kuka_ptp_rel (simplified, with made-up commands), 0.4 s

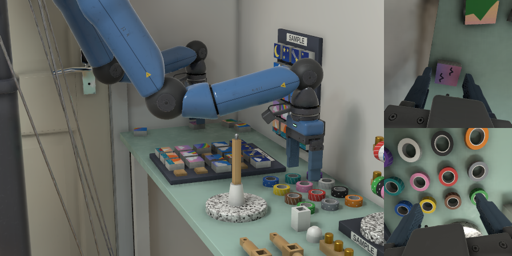R joints 17 23 82 0 -105 -17, 549 -362 77, 0 0 -100, 0 -100 0, 94. L joints 16 18 82 0 -100 -13, 528 341 34, 0 0 -100, 5 -100 0, 56. Torso joints 709. Base. Camera -149 -1628 568, 31 91 -26, 95 -32 -1

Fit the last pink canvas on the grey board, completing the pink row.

L: PTP_REL {A1 0.05, A2 -0.03, A3 -2.92, A4 0.00, A5 2.95, A6 -0.05}
